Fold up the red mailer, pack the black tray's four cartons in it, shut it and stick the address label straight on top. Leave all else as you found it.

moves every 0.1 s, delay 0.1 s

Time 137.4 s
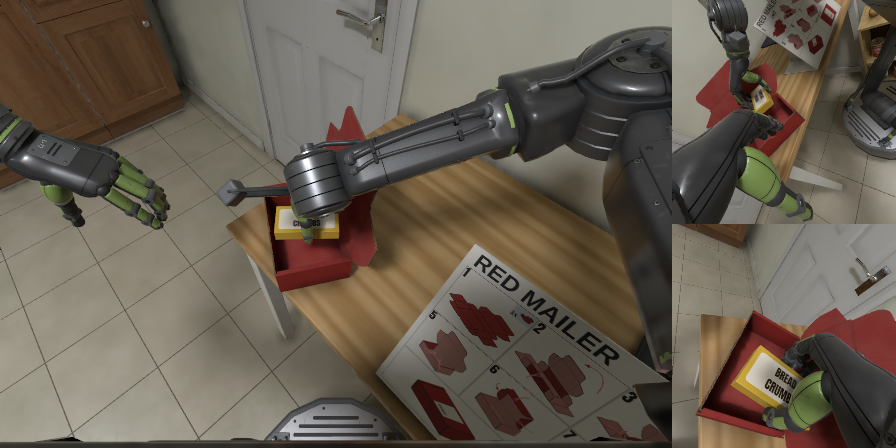C554 R488619336498600498486502599053t516509624i521577625m504577625r487576621l472575609e565543314 L420598320501600498400501499096t516513623i521394624m504394626r487393622l473399604e370562256 E500554

R503527513502492499500
R504511506501497499500
hold
hold
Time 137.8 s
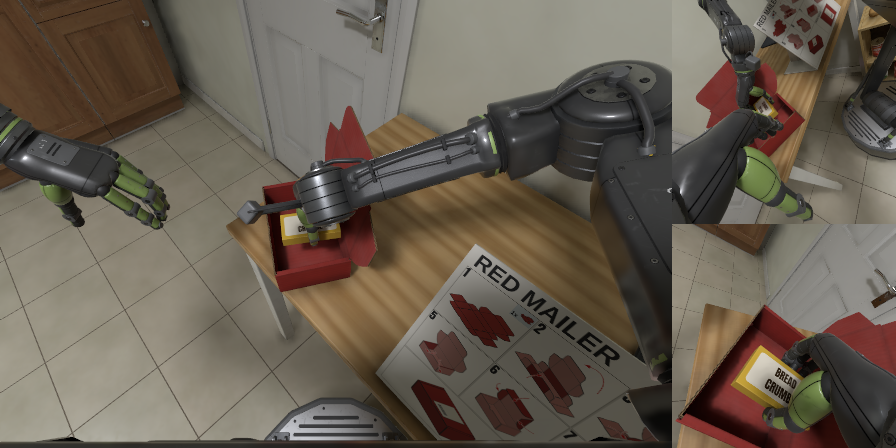C554 R488629340500600500476500597053t516509624i521577625m504577625r487576621l472575609e566550314 L420598320501600498400501499096t516513623i521394624m504394626r487393622l473399604e370562256 E500554

hold
R501499499
hold
R502499498
R503499498i499492499m500496499r501499500l500499500
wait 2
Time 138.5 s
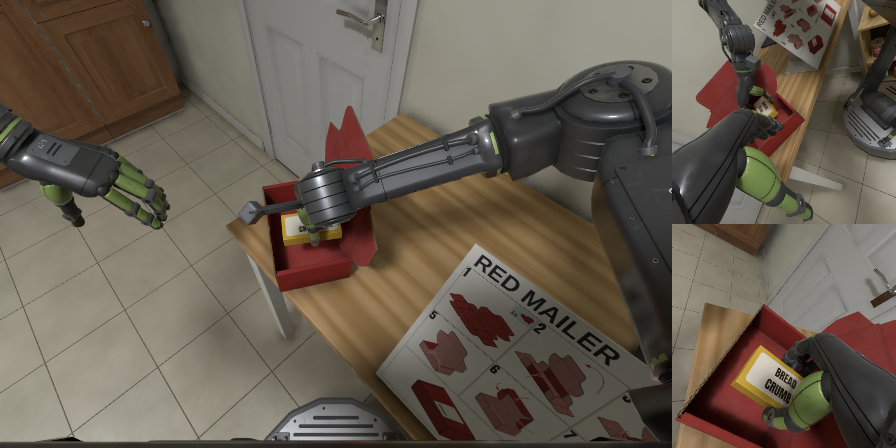C554 R488629340500600500476500597053t516509624i521577625m504577625r487576621l472575609e566550314 L420598320501600498400501499096t516513623i521394624m504394626r487393622l473399604e370562256 E500554

hold
Re496490500
Re488477500 Le501501502
R500498499e483470499
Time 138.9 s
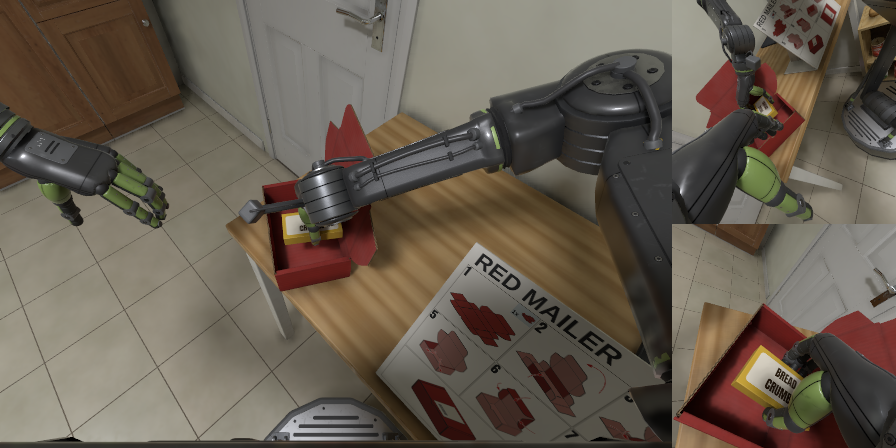C554 R489628340500600500476500597053t516509624i520577625m504577625r488576621l472574609e565547314 L420597320501600498400501499096t516513623i521394624m504394626r487393622l473399604e370561256 E500554

Re481469498
Re481474497
Re486480497
hold
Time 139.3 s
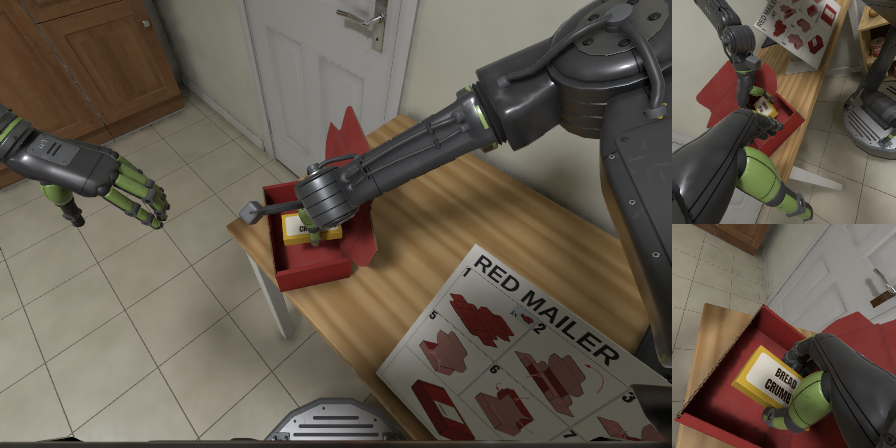C554 R489629340500600500476500597053t516509624i520577625m504577625r488576621l472574609e558536313 L420599320501600498400501499096t516513623i521394624m504394626r487393622l473399604e370562256 E500554

hold
hold
R501498499
R501500499
R500515499e505524504
